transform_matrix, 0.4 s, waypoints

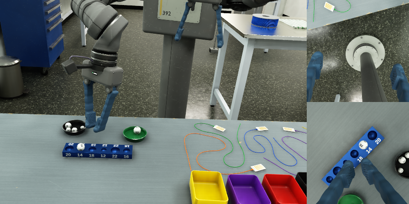R 733 -95 80, 20 -7 -98, -37 -93 -1, 13. L 399 118 245, 0 0 -100, -13 -99 0, 124. Camera 1300 179 480, -86 -19 -47, -24 97 6
right matrix: 0.907 -0.370 0.202 0.733 -0.362 -0.929 -0.075 -0.095 0.215 -0.005 -0.977 0.080; gripper: 0.013
left matrix: 0.992 -0.127 0.000 0.399 -0.127 -0.992 0.000 0.118 0.000 0.000 -1.000 0.245; gripper: 0.124

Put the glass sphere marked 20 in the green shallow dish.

right matrix: 0.884 -0.343 0.318 0.770 -0.322 -0.939 -0.119 -0.127 0.340 0.002 -0.941 0.084; gripper: 0.028
